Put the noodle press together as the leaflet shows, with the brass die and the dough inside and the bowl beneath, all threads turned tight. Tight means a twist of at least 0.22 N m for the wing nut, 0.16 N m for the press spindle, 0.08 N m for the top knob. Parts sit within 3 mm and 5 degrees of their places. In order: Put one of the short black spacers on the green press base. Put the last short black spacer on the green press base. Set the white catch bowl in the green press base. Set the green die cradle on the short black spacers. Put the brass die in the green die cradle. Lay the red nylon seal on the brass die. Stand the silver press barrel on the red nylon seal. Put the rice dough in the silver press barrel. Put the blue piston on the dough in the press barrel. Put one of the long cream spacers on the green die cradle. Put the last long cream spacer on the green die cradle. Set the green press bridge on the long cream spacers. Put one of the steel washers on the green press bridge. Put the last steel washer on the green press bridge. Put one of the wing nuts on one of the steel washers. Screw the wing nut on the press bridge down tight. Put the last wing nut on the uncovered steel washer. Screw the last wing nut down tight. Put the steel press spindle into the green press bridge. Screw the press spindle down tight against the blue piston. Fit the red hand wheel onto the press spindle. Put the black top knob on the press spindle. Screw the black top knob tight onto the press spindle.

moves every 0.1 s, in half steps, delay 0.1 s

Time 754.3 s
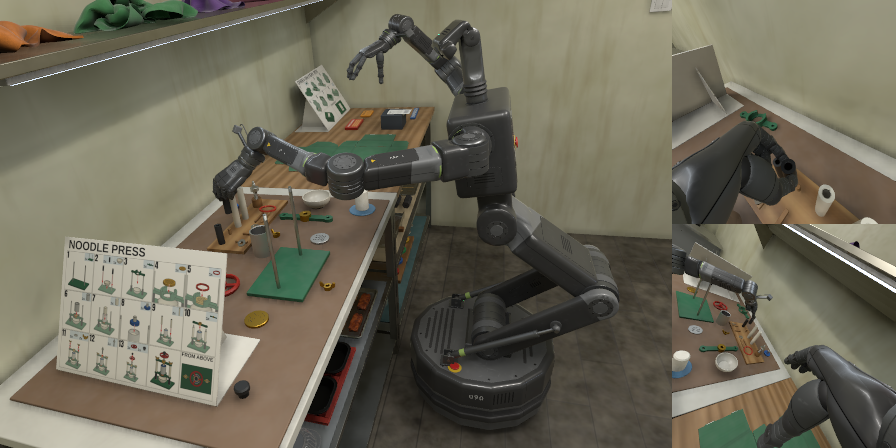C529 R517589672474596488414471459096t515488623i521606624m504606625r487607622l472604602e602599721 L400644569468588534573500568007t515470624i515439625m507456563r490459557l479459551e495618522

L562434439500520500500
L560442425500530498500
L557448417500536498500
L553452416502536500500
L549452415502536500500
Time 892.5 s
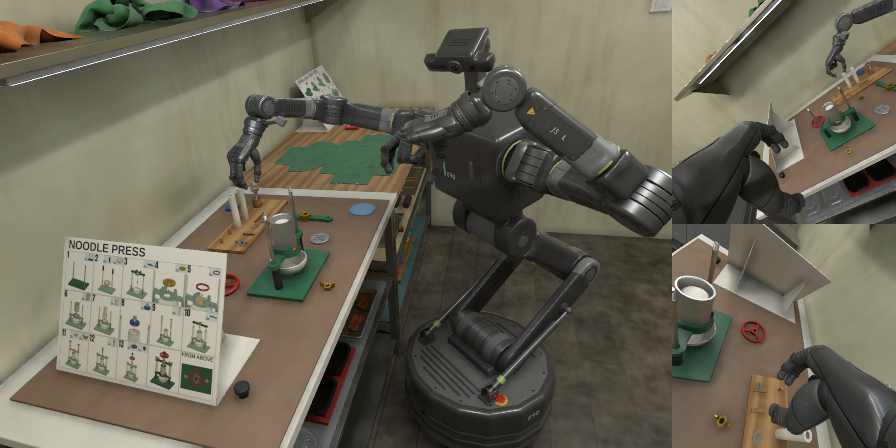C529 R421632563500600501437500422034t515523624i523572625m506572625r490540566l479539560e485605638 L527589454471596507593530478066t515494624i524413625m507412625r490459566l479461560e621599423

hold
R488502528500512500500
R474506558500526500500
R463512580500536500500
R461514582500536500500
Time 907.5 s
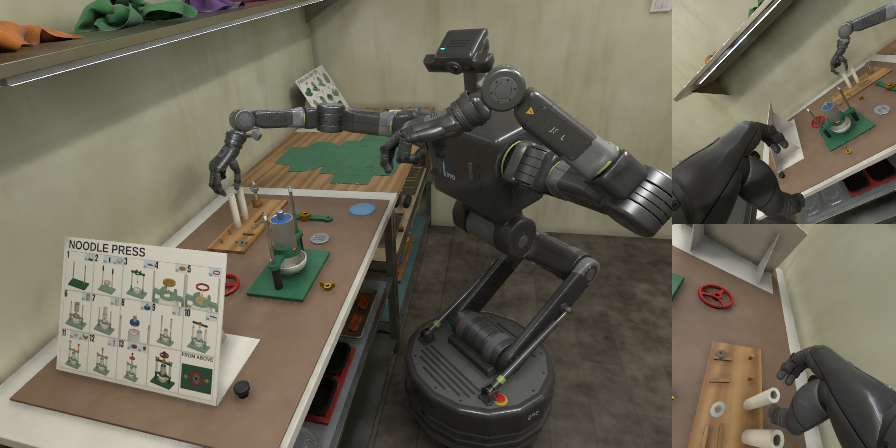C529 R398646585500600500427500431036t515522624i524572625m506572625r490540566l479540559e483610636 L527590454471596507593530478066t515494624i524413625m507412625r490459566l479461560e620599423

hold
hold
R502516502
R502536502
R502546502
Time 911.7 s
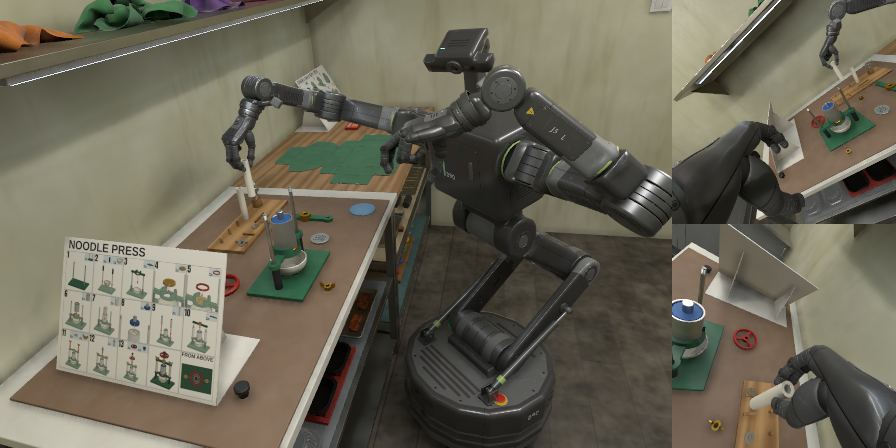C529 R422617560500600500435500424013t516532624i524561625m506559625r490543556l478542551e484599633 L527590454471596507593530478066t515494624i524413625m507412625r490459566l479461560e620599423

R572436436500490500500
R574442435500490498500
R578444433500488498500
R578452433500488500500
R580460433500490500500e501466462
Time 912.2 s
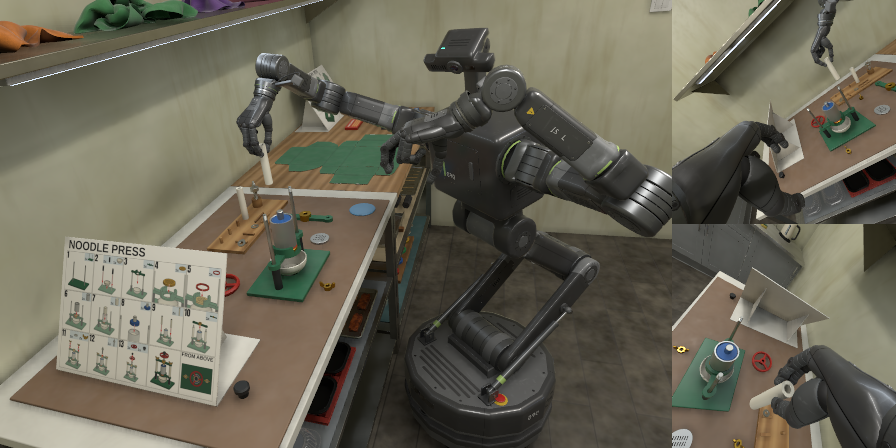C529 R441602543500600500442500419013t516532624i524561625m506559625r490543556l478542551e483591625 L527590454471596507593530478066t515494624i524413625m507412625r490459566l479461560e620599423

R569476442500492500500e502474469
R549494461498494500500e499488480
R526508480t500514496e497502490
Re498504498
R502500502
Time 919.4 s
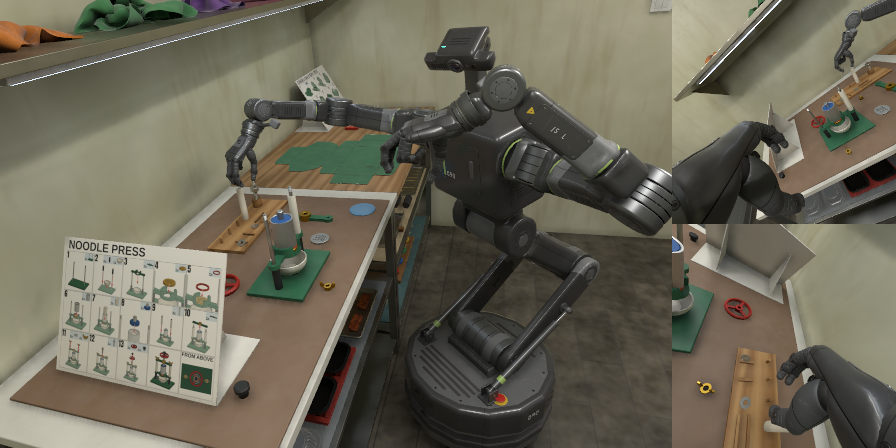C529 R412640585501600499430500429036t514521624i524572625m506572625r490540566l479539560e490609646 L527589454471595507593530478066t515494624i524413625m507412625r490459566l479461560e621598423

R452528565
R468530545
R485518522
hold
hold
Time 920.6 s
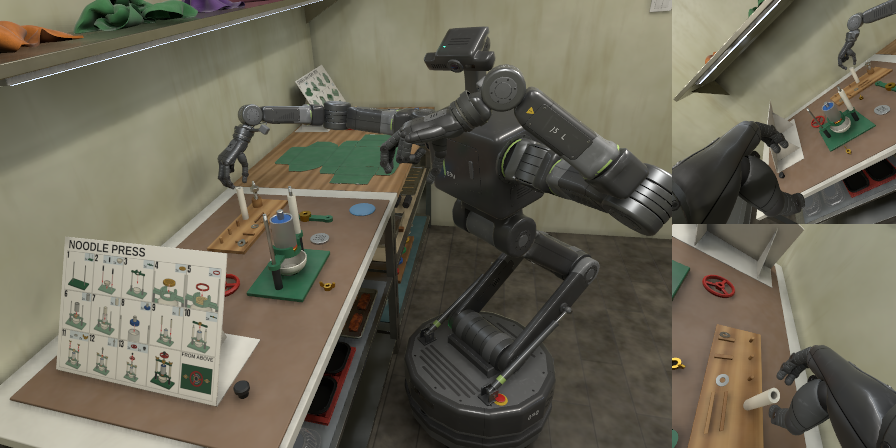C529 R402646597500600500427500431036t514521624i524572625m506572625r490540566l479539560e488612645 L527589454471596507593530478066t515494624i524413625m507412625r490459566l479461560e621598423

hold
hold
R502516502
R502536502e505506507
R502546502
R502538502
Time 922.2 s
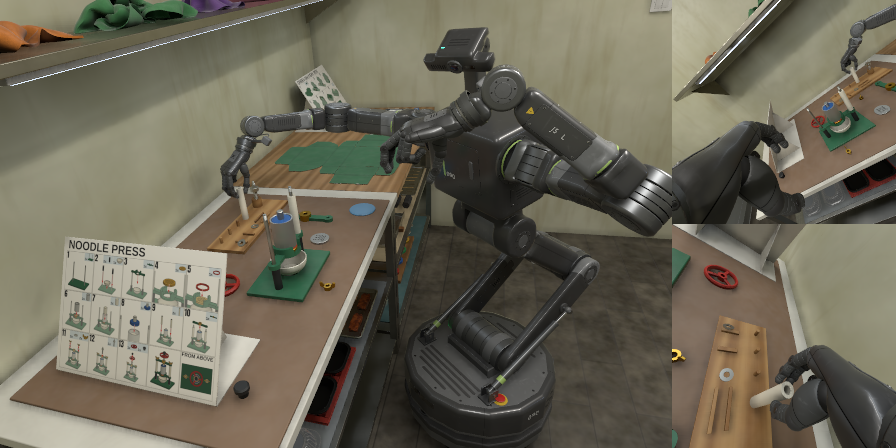C529 R402655598500600500427500431022t515528624i524564625m506564626r490540566l479539560e489614646 L527589454471596507593530478066t515494624i524413625m507412625r490459566l479461560e621599423

Rt500504500i500495500m500494500
Ri500495500m500494500
Rt500499500i499500500m500494500
Rt500506499i499497499m500498499
Rt501513496i499495498m500496497r500500497l500500497
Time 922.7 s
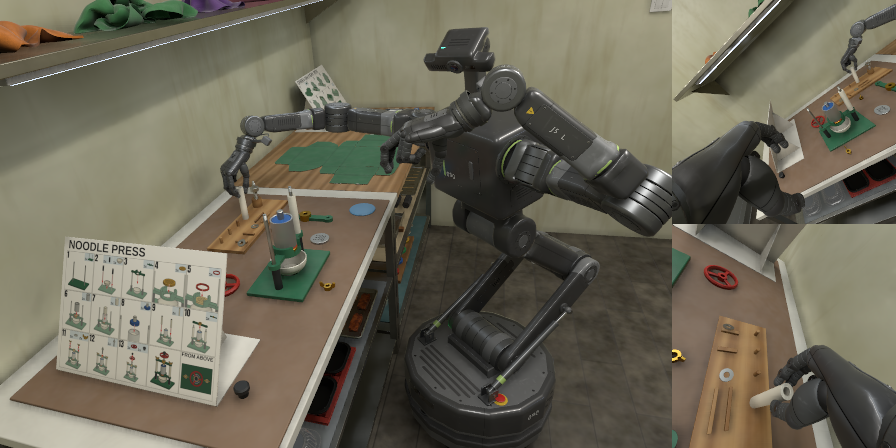C529 R402655598500600500427500431016t515528625i524560626m506557626r490540566l479539560e489614646 L527589454471596507593530478066t515494624i524413625m507412625r490459566l479461560e621599423

Rt501514496m500497497l501500497
Rt501512497i499494498r500500497
Ri499492498m500494498r500500497l501501498
Rl500500498
Rt500512497r500500497l500500498
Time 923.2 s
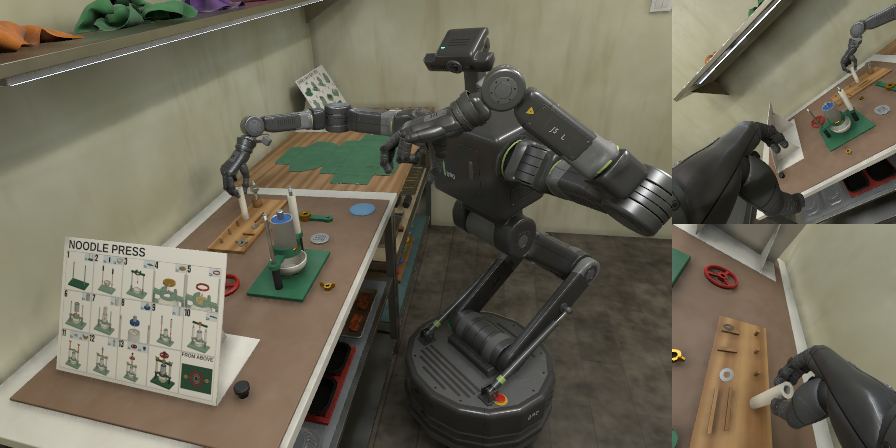C529 R402655598500600500427500431014t516530624i524560626m506558626r490540562l479540556e489614646 L527589454471596507593530478066t515494624i524413625m507412625r490459566l479461560e621599423

Rr500500497l500500498
R502478500t501514496m499494497l500501498
R502446500r500501497l500501498
R508424487l500501498
R519430465t502514496
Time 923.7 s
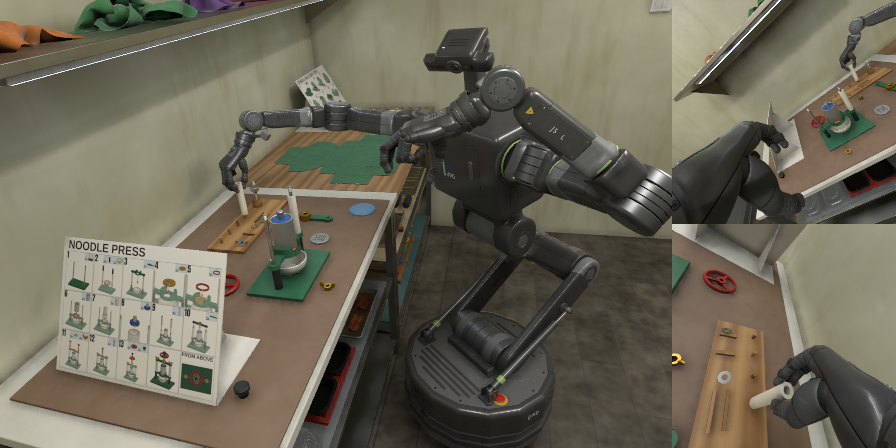C529 R402649598500600500427500431013t515530624i525559626m506558626r490540558l478541553e489613646 L527589454471596507593530478066t515494624i524413625m507412625r490459566l479461560e621599423

R528440438i498492497r500501499l500501499
R536446420t502515496l500501499
R538448412m500494497r500502499e489474477
R540450410t501516495m500493497e486472472
R540450408t501516495i498491497e485474468
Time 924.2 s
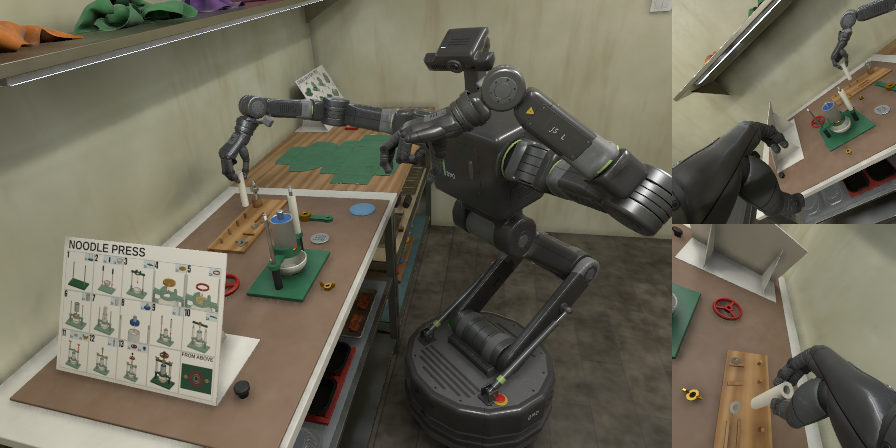C529 R410634580500600500427500431013t516531624i524559626m506558625r490542556l478542551e487608642 L527589454471596507593530478066t515494624i524413625m507412625r490459566l479461560e621598423

R540454408e480476458
R536452408e482474454
R536448406e483466448
R534448411
R534448409
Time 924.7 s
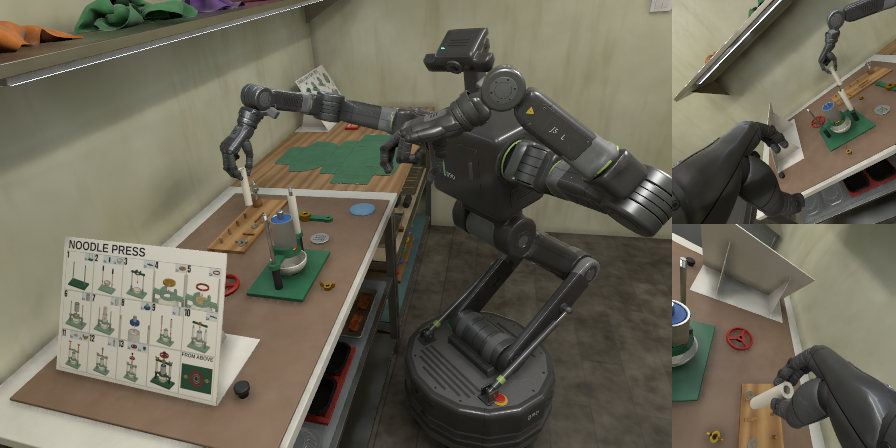C529 R419622556500600500427500431013t516531624i524559626m506558625r490543556l478542551e483600632 L527589454471596507593530478066t515494624i524413625m507412625r490459566l479461560e620599423

R532448409
R532448407
R532448407498500500500
R532450409e499460421
R534452411e506458423
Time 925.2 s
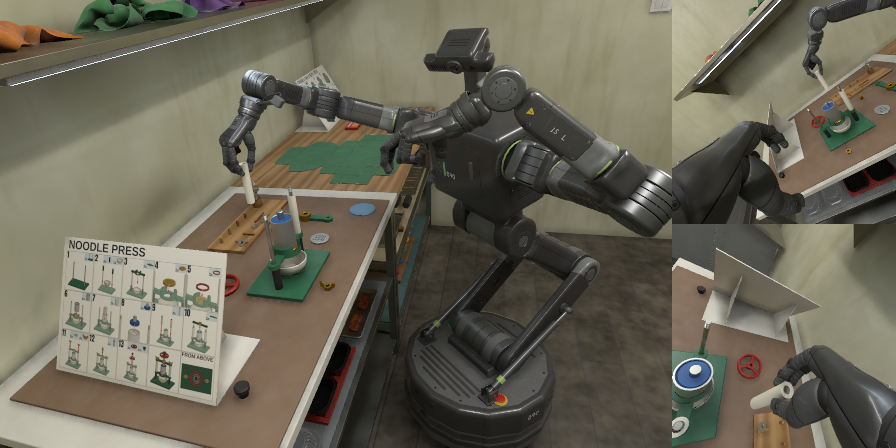C529 R427610531500600500427500431013t516531624i524559626m506558625r490543556l478542551e480592614 L527590454471596507593530478066t515494624i524413625m507412625r490459566l479461560e621599423

R538454410
R538458408
R540458406
R542464407
R542470411
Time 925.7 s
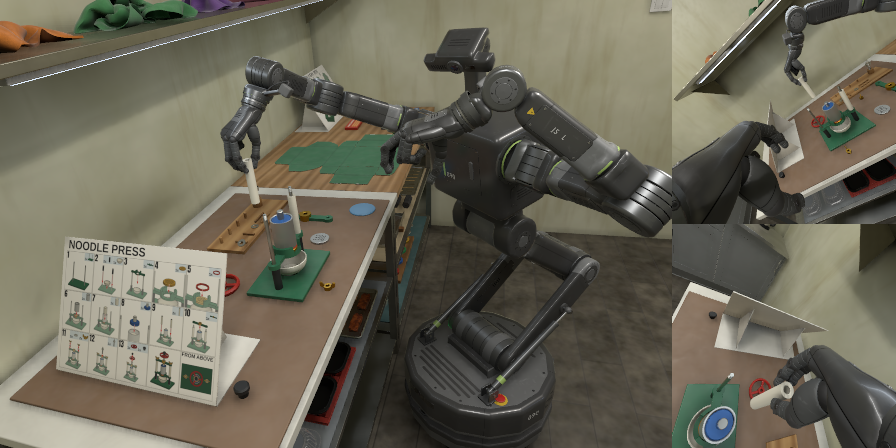C529 R437599507500600500427500431013t516531624i524559626m506558625r490543556l478542551e483583592 L527590454471596507593530478066t515494624i524413625m507412625r490459566l479461560e621598423

R538484424e526482426
R527500448e518490453
R513508476
R503506495
R500502502
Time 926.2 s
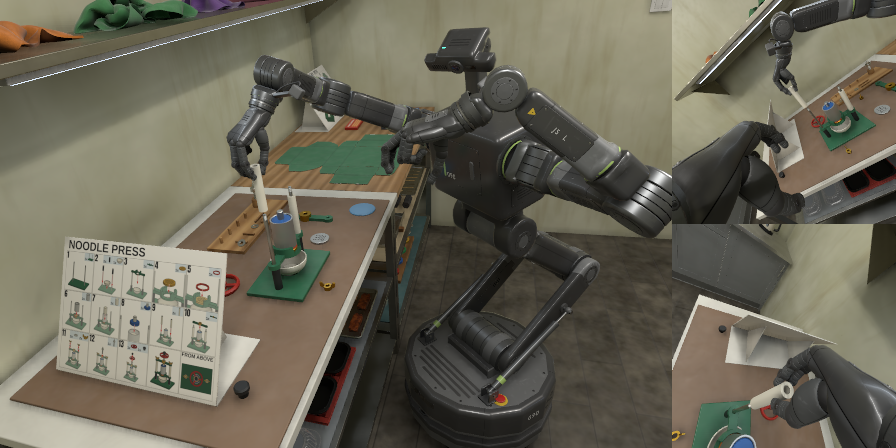C529 R444597492500600500427500431013t516531624i524559626m506558625r490543556l478542551e488579577 L527590454471595507593530478066t515494624i524413625m507412625r490459566l479461560e621598423

hold
hold
hold
hold
R501496506
R501498508
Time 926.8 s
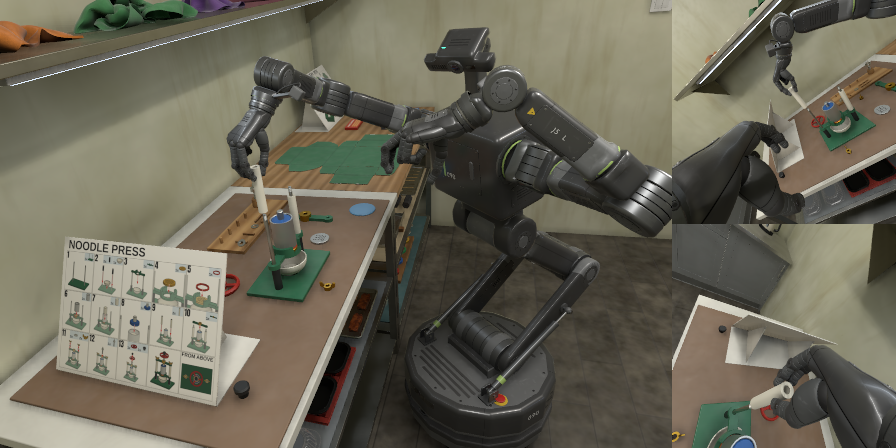C529 R444598492500600500427500431013t516531624i524559626m506558625r490543556l478542551e488580577 L527590454471595507593530478066t515494624i524413625m507412625r490459566l479461560e621598423

hold
hold
hold
R501500504
R499504506
R499508506498500498500
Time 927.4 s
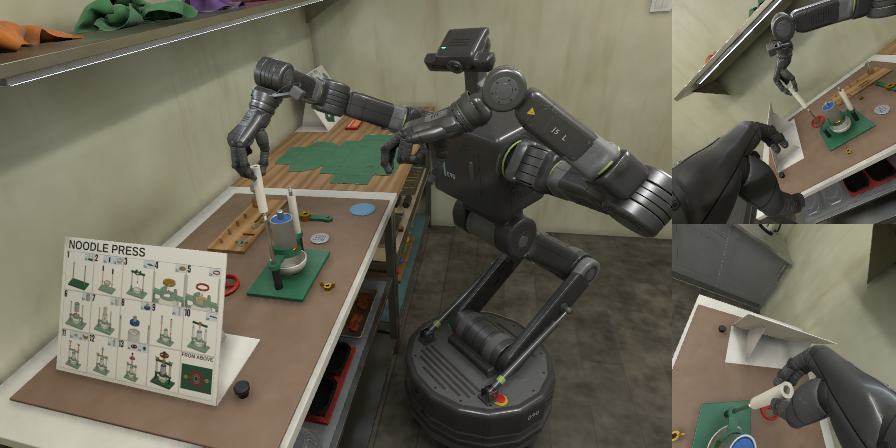C529 R444598492500600500427500431013t516531624i524559626m506558625r490543556l478542551e487580578 L527590454471595507593530478066t515494624i524413625m507412625r490459566l479461560e621598423

R499508506
R501510506498500498500
R501510504
R501510504
R502506502
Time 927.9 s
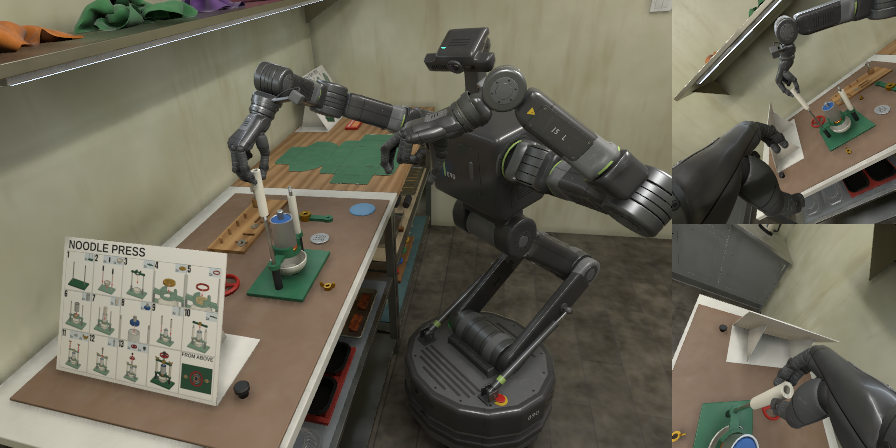C529 R443601493501600499427500431013t516531624i524559626m506558625r490543556l478542551e486582580 L527590454471595507593530478066t515494624i524413625m507412625r490459566l479461560e621598423

R503502504
hold
R501498504
hold
R500500502
R500516502
R501536504
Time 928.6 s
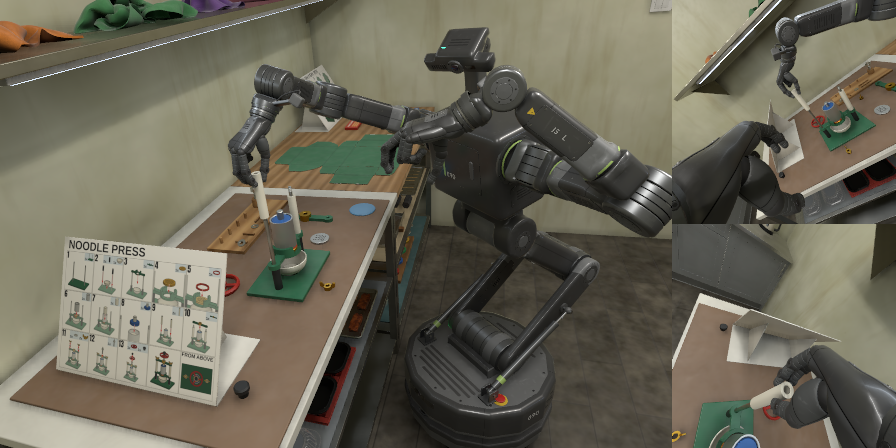C529 R444602493501600499427500431013t516531624i524559626m506558625r490543556l478542551e485582580 L527590454471595507593530478066t515494624i524413625m507412625r490459566l479461560e621598423

R501558504
R501570504
R503578504e482534519
R501578504e486528518
R501576504e486534512
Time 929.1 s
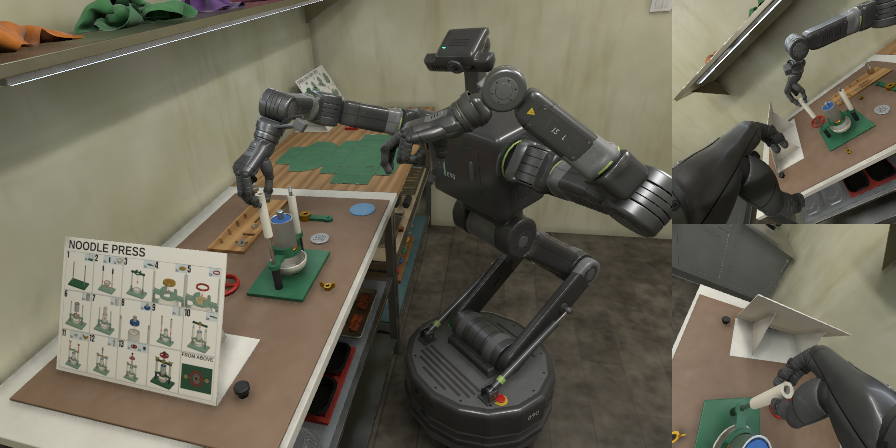C529 R444617493501600499427500431013t516531624i524559626m506558625r490543556l478542551e481589584 L527590454471595507593530478066t515494624i524413625m507412625r490459566l479461560e621599423

R503568504e487536512
R501558504e491528507
R500540502t500512497i498493498m500495498
R500520502t500504499i499497499m500498499
Rt500499500i500501500m500501500
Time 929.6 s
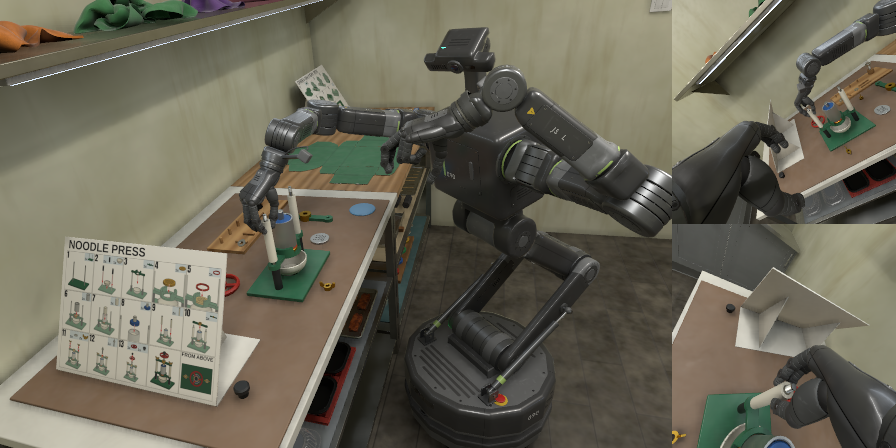C529 R444634493501600499427500431013t516531624i524559626m506558626r490543556l478542551e479596587 L527589454471595507593530478066t515494624i524413625m507412625r490459566l479461560e621598423

Rt500499500i500501500
Rt500499500i500502500m500502500
Rt500498500i500502500m500503500
Rt500495500i500507500m500508500r500499501l500499501
Rt500491500i500510500m500511500r500497503
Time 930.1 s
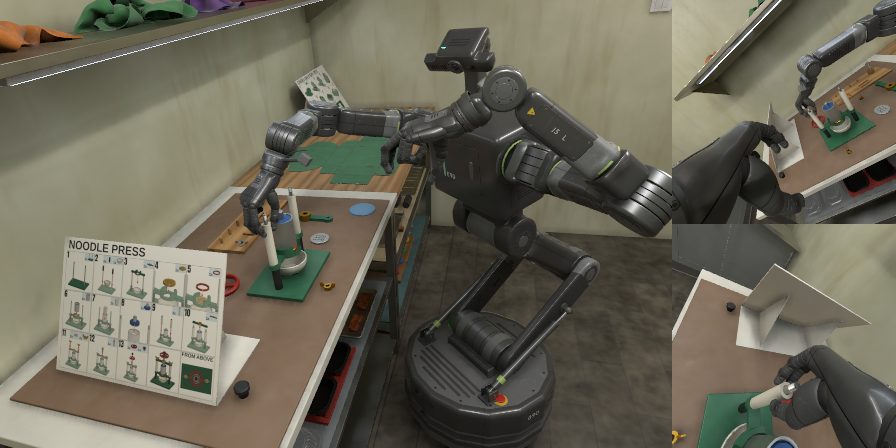C529 R443635493501600499427500431018t516528625i524562626m506560626r490543556l478542551e478597587 L527590454471595507593530478066t515494624i524413625m507412625r490459566l479461560e621598423

Rt500495500r500498506l501498505
Rt499498500l501499503
Ri499501500r500500503l501499506
Rr500500502
Rr500500502l500499504
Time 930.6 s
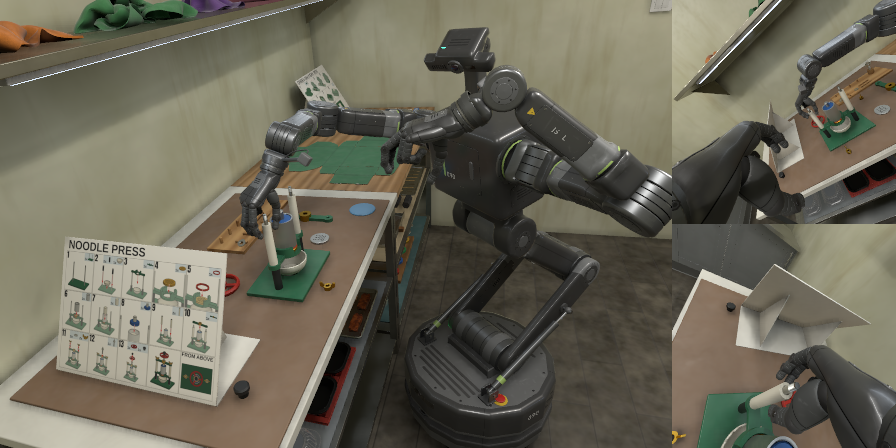C529 R443635493501600499427500431035t515522625i524572626m506571626r490540562l479540556e479597587 L527590454471595507593530478066t515494624i524413625m507412625r490459566l479461560e621598423

Rr500500502
Rr500500502
Rr500500502
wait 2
R501472504t500496500i500504500m500505500
R498446512t500492500i500509500m500509500
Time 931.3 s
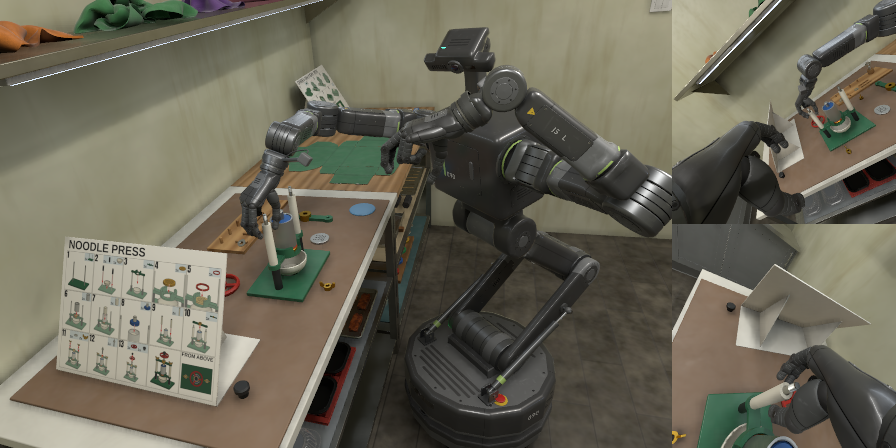C529 R444635493501600499427500431035t515522625i523572626m506571626r490540566l478539560e478597587 L527590454471595507593530478066t515494624i524413625m507412625r490459566l479461560e621598423

R487446540500490500500
R476472572500480500500
R471498601500476500500e490514590
R477516612500474500500
R491528612500472500500t500499500
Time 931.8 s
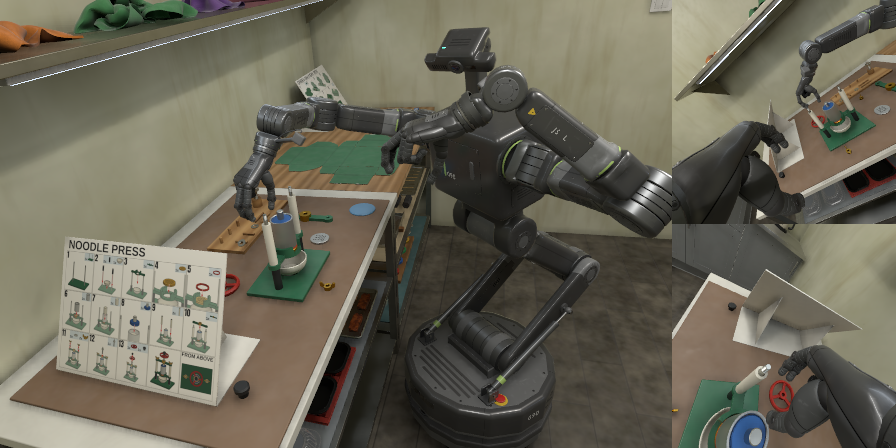C529 R439627505501600499435500424051t515514625i523580626m506580626r490540566l478539560e478596598 L527590454471595507593530478066t515494624i524413625m507412625r490459566l479461560e621598423

R503538611500470500500
R513544607500470500500
R519550606500472500500
R522554604502472500500
R526554603502472500500e535534592
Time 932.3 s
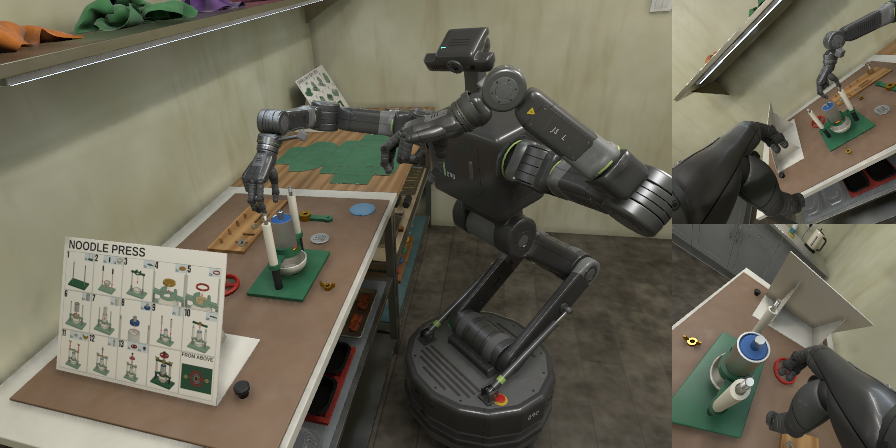C529 R440638533500600499457499410052t515513625i523581626m506580626r490540566l478539560e480606626 L527590454471595507593530478066t515494624i524413625m507412625r490459566l479461560e621598423

R528554599500472498500e537526582
R530554601500472498500
R530554599500470500500
R530554601502470500500
R530552601502474500500
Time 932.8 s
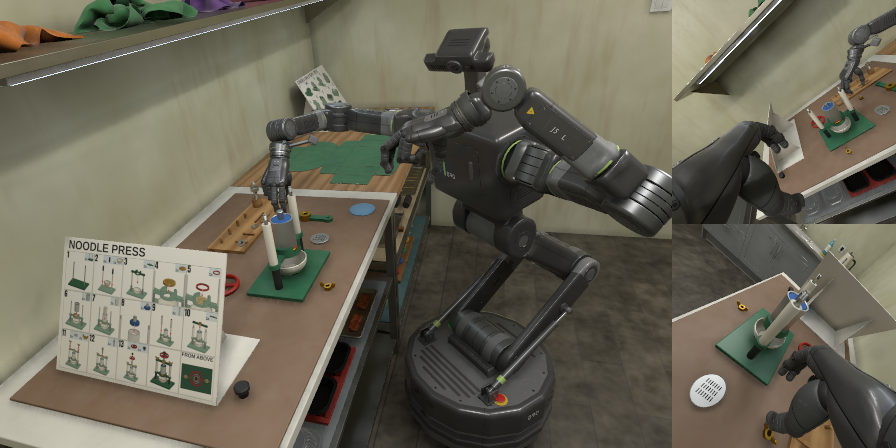C529 R447652560500600499481499402052t515513625i523581626m506580626r490540566l478539560e490614648 L527589454471595507593530478066t515494624i524413625m507412625r490459566l479461560e621599423

R530550601500478500500
R528548601500486500500
R524548598
R519548578
R513544553
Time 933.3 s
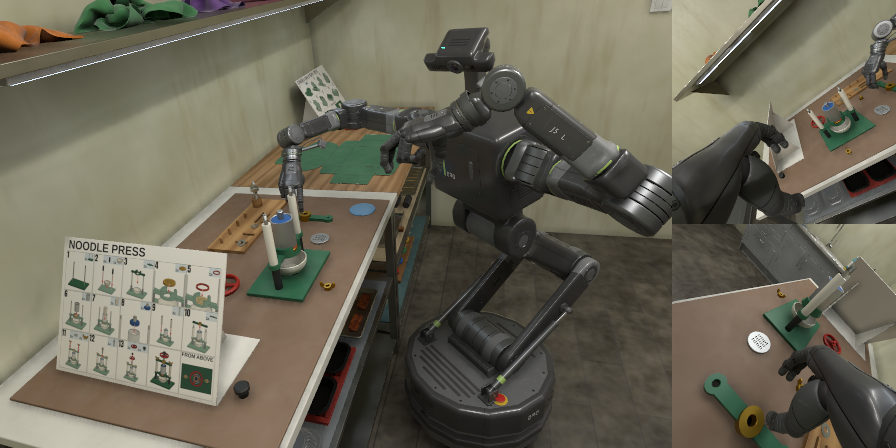C529 R453666586499600500497500400052t515513625i523581626m506580626r490540566l478539560e506617664 L527589454471596507593530478066t515494624i524413625m507412625r490459566l479461560e620599423

R506528525
R501508508
hold
R502498500
R502498500
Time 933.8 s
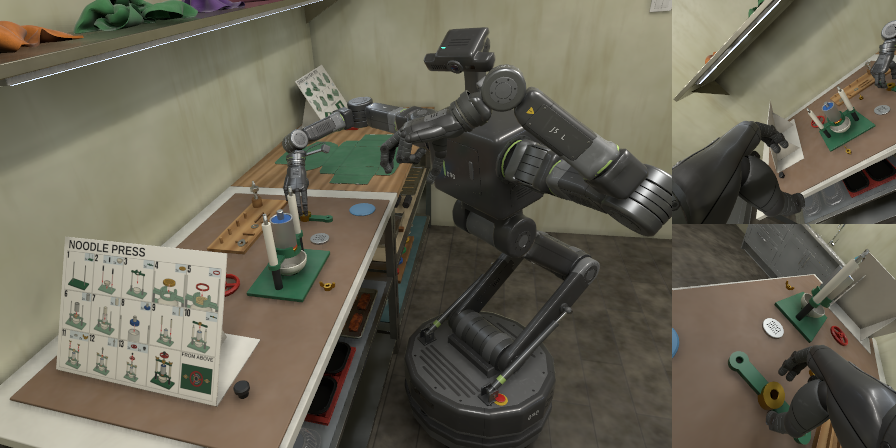C529 R455672593500600500497500400052t515513625i523581626m506580626r490540566l478539560e510617668 L527589454471596507593530478066t515494624i524413625m507412625r490459566l479461560e620599423

hold
hold
R501498496
hold
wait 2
R500510500
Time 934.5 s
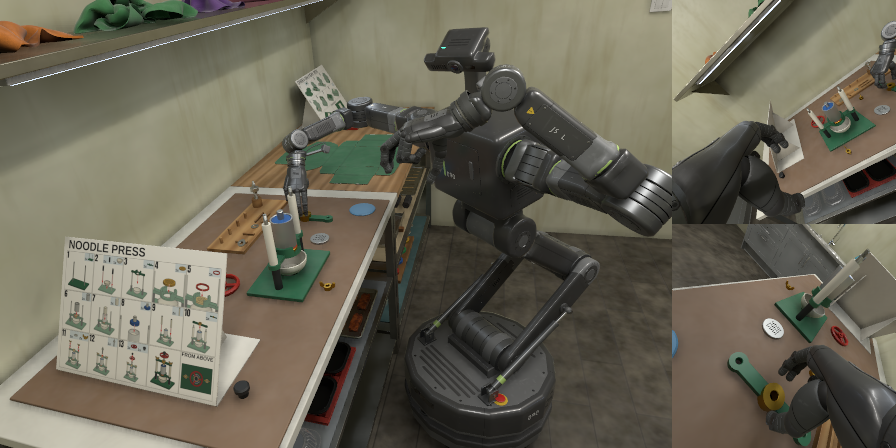C529 R455672592500600500497500400052t515513625i523581626m506580626r490540566l478539560e510617667 L527589454471596507593530478066t515494624i524413625m507412625r490459566l479461560e620599423

R500524500
R500530500
R502526500
R502514500
R502504500
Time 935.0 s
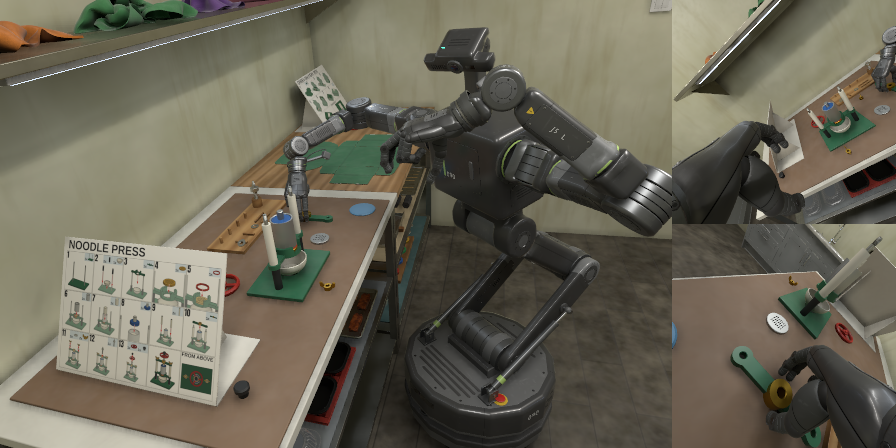C529 R455678592500600500497500400052t515513625i523581626m506580626r490540566l478539560e509618667 L527589454471596507593530478066t515494624i524413625m507412625r490459566l479461560e620599423

hold
Rt500503500i500497500m500496500
Rt500505500i500495500m500494500
Rt500505500i500495500
Rt500505500i500494500m500494500
Rt500505500i500494500m500494500
